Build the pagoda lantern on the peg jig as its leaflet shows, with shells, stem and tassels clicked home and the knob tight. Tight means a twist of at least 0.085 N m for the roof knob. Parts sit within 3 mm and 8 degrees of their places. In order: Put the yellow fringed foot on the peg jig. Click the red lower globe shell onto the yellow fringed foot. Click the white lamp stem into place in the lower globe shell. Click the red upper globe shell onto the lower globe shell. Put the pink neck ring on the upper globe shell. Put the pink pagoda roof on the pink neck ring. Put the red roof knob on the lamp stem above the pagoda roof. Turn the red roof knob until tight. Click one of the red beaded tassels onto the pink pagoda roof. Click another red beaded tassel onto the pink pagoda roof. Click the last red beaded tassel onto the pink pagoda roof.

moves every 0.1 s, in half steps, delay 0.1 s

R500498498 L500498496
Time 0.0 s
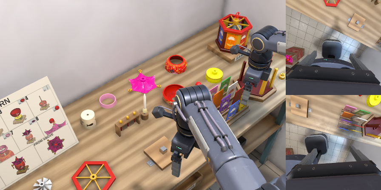C546 R591726464500600500551500586110e638641407 L526710385500600500551500586110e546641310

B504500495
B515499482
L500500500 B530498465
B544496449
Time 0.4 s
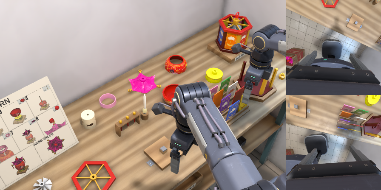C546 R593726466500600500554500584110e638641408 L525709389500600500554500584110e543641312

R496502502 B554495438
B558494433
B556494434
B551495440
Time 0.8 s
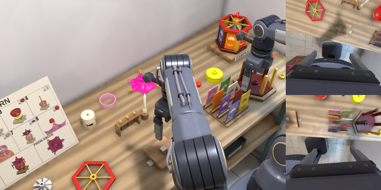C546 R597726481500600500568500573110e633641414 L518710418500600500568500573110e523641336

B542496450
B528498466
B514499483
hold
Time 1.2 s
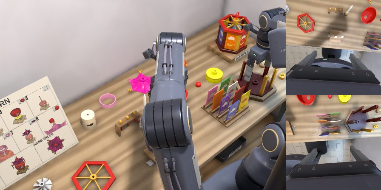C546 R604726490500600499577500564110e630641420 L517710438500600499577500564110e510641359

hold
hold
hold
hold
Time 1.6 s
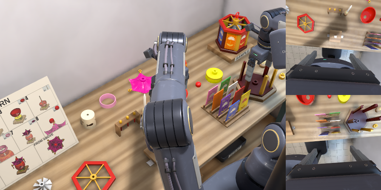C546 R604726490500600500577500564110e630641420 L517710437500600500577500564110e510641360

hold
hold
R492512521 L480498480
R481528546500500500484 L456500461
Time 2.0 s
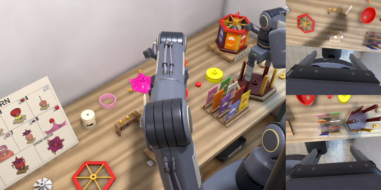C546 R604726490500600500577500564110e630641421 L517710437500600500577500564110e510641360

R473544570 L431500445
R467552583 L421500431
R467556589 L417498427
R466556591 L415498427
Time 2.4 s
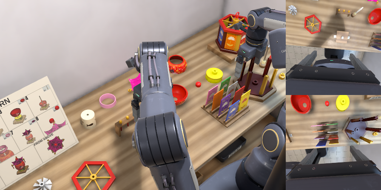C546 R598736506500600499577501564105e624644437 L502710425500600500577500564110e506640350

R466556591 L415498425
R466558591 L415498425
R469560589 L415498427
R469562589 L415498425
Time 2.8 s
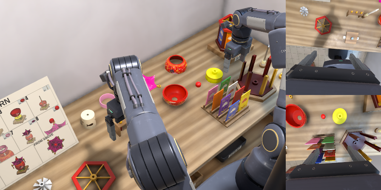C546 R591748525500600499577501564094e616654457 L484710411500600500577500564110e504641337

R469566589 L415498425
R469568583 L415500427
R472574577 L415500429
R475574568 L422498434
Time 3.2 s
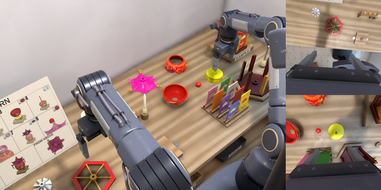C546 R584763543500600499577501564094e608669475 L466710396500600500577500564110e505642328

R483564545 L441498446
R491550525 L458498459
R499524510 L480500480
L493500491
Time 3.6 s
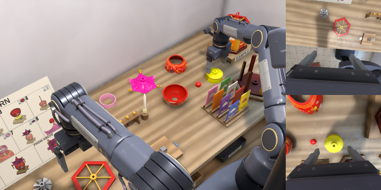C546 R581775552500600499577500564094e603684484 L455710386500600500577500564110e505642326

R500498498502500500500
hold
hold
hold
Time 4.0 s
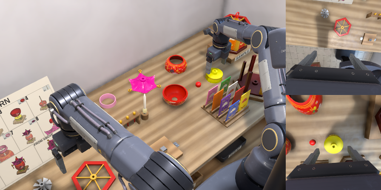C546 R581776552500600500577500564094e603685484 L455710386500600500577500564110e505642326

hold
hold
R500496496
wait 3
R500520500 L500498498
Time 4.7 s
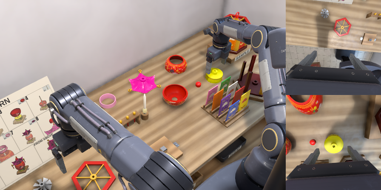C546 R581776552500600500577500564094e603684484 L455710386500600500577500564110e505642326

R500542502
R502556502 L502498498
R502550500
R502540498
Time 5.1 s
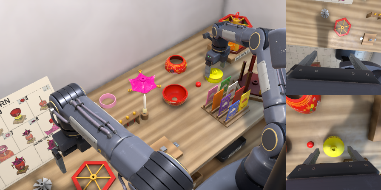C546 R581783553500600500577500564094e602689486 L455710386500600500577500564110e505642326

R500526498
R500512500
R500502498
hold
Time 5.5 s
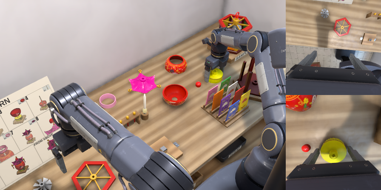C546 R581789553500600500577500564094e602692487 L455709386500600500577500564110e505642326

R500498498502500500472
hold
hold
hold
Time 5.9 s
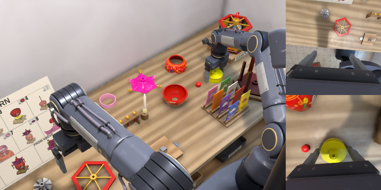C546 R581789553500600501577500564094e602692487 L455709386500600500577500564110e505642326

hold
hold
hold
hold
R498472496500502500500
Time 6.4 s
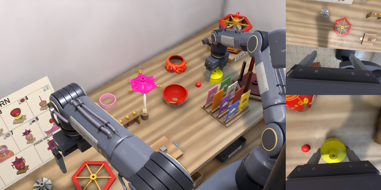C546 R581789553500600501577500564076e602692487 L455709386500600500577500564110e505642326

R495442491
R478420476500504500500
R458420457498508500500
R436434439500508500500
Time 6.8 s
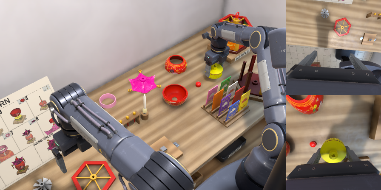C546 R578778550500600501578500562076e602685484 L455709386500600500577500564110e505642326

R425456428500508500500
R422476421500508500500
R420488419498508500500
R418494417498506502500
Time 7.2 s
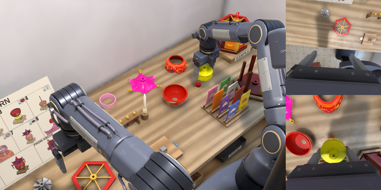C546 R562770535500600501582499557076e596672476 L455710386500600500577500564110e505642326

R420498417500506502500e470476475
R425500414500508500500e470478475
R429502410500508500500
R433500407500508500500
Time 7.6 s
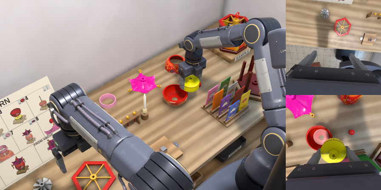C546 R546770517500600501585500553076e590666470 L455709386500600500577500564110e505642326

R440500403500508500500
R442500399500508500500
R450500400498506502500
R455500395498506502500
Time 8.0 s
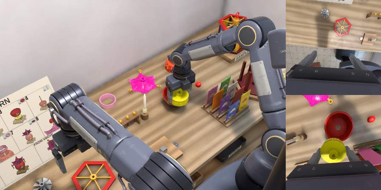C546 R533770498500600501588499548076e583661463 L455710385500600500577500564110e505642326

R459500391500508500500
R465500390500508500500
R467502388498508500500
R471504390498508500500
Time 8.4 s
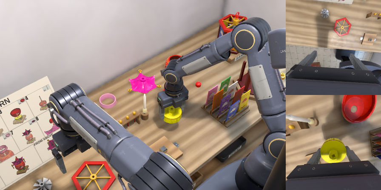C546 R524771475500600501590500543076e576657454 L455710385500600500577500564110e505642326

R471506390500508500500
R473510393500506500500
R474516401500506502500
R483524430
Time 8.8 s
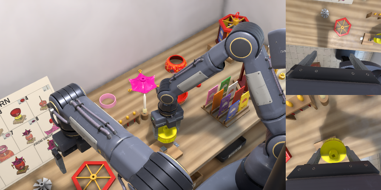C546 R518773452500600501593499538076e569654444 L455710385500600500577500564110e505642326

R492528459498504500500
R498518484
hold
hold
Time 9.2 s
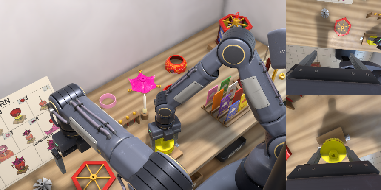C546 R516777445500600500593500536076e563656439 L454710385500600500577500564110e505642326

L502498498
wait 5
R502500500
hold
hold
hold
R504502500
R504506502502500500500
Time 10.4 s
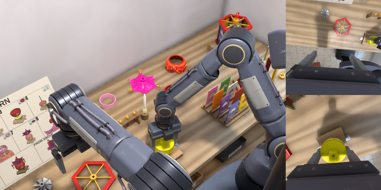C546 R516777445500600500593500536076e563656440 L454710385500600500577500564110e505642326

R504508502
R504508500502500500500
R504510500
R502510500
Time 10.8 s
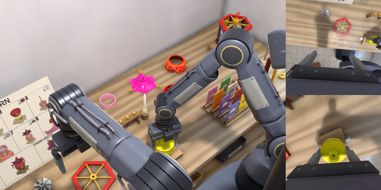C546 R516779445500600501593499536076e561656439 L454710385500600500577500564110e505642326

R502510500
R502510500
R504510500
R504512500
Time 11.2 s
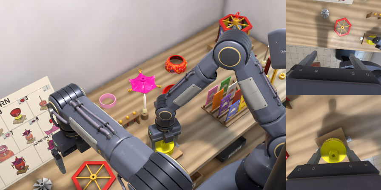C546 R516781445500600501593500536076e560657439 L454710385500600500577500564110e505642326

R504512500
R504510500
R504510502
R504510500
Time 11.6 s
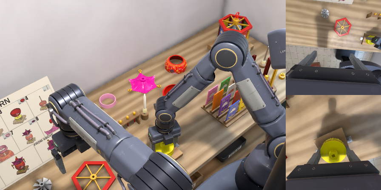C546 R516784445500600501593500536076e558659440 L454710385500600500577500564110e505642326

R504508500
hold
hold
R504502502500500500517
hold
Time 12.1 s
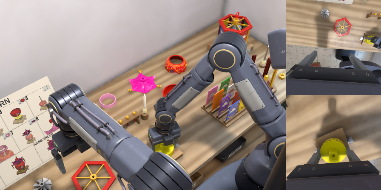C546 R516785445500600501593500536076e557660440 L454710385500600500577500564110e505642326

hold
hold
R502498498
hold
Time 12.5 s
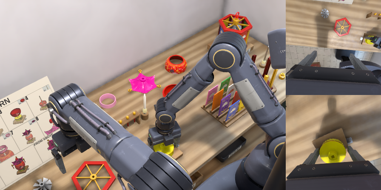C546 R516785445500600501593499536093e557660440 L454710385500600500577500564110e505642326

R502482498
R502456500
R506432515500498500460
R516420542500498498460
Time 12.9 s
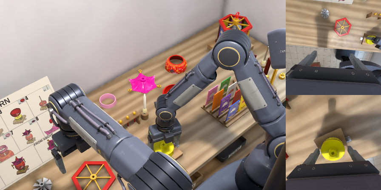C546 R516780446500600501593500536093e560658440 L454710385500600500577500564110e505642326

R527428571500498498460
R535450592500498498500
R542472603502498496500
R541486609502498496460
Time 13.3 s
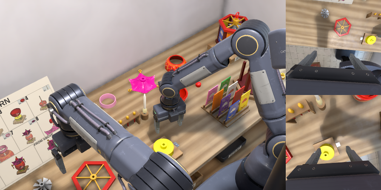C546 R522767461501600501593498538075e573652444 L454710385500600500577500564110e505642326

R541496609502498496467
R541502607
R543506609500498498500
R543510611500498498500
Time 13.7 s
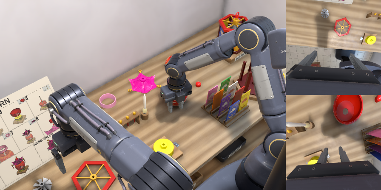C546 R530766484503600502592496539035e578655452 L454710385500600500577500564110e505642326

R539512609502498496500
R539512607502498496500
R541516607502496498500
R539520605502498498500
